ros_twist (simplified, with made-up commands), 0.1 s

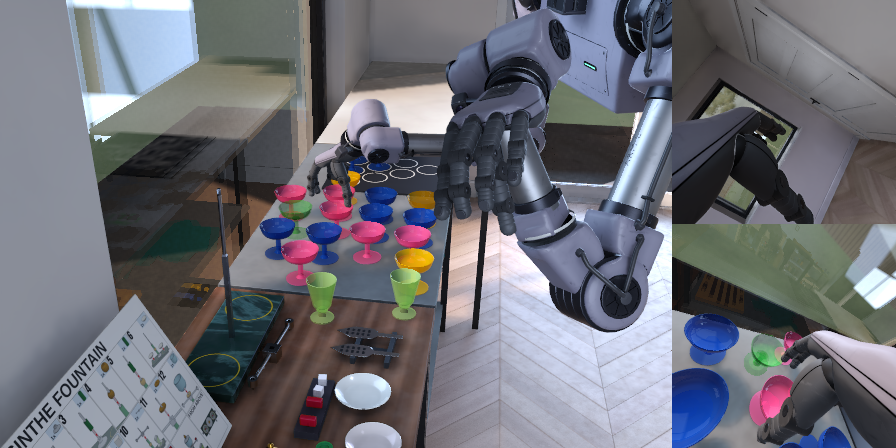R 407 -435 109, -1 0 -100, 63 -78 0, 88, tips 15 -4 124, 25 98 125, 5 99 125, -11 40 66, -27 38 59. L 387 465 476, 10 58 -81, -68 -56 -48, 96, tips 15 12 123, 26 -105 124, 5 -106 125, -16 -106 122, -40 -102 103. Base. Camera 607 1043 762, -13 -89 -44, -99 15 -1

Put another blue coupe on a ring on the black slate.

right_twist: {linear: {x: 0.061, y: 0.210, z: -0.001}, angular: {x: -0.02, y: 0.04, z: 0.05}}
right_gripper: {position: 0.088}
right_thumb: {thumb_x: 0.000, thumb_y: 0.000, thumb_z: 0.000}
right_index: {index_x: 0.000, index_y: 0.000, index_z: 0.000}
right_middle: {middle_x: 0.000, middle_y: 0.000, middle_z: 0.000}
right_ring: {ring_x: 0.000, ring_y: 0.000, ring_z: 0.000}
right_little: {little_x: 0.000, little_y: 0.000, little_z: 0.000}
left_twist: {linear: {x: 0.000, y: 0.000, z: 0.000}, angular: {x: 0.00, y: 0.00, z: 0.00}}
left_gripper: {position: 0.096}
left_thumb: {thumb_x: 0.000, thumb_y: 0.000, thumb_z: 0.000}
left_index: {index_x: 0.000, index_y: 0.000, index_z: 0.000}
left_middle: {middle_x: 0.000, middle_y: 0.000, middle_z: 0.000}
left_ring: {ring_x: 0.000, ring_y: 0.000, ring_z: 0.000}
left_little: {little_x: 0.000, little_y: 0.000, little_z: 0.000}
cmd_vel: {linear: {x: 0.000, y: 0.000}, angular: {z: 0.00}}
